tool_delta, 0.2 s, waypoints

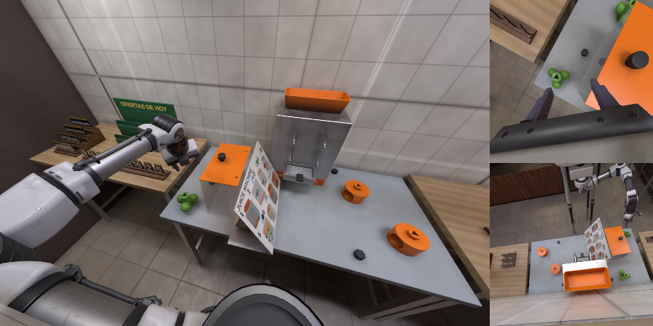R -226 424 486, -8 92 39, 90 -10 43, 71. Base. Camera 718, 0 65 76, 100 0 0

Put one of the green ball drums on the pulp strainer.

R500461544504505474500 B500500500
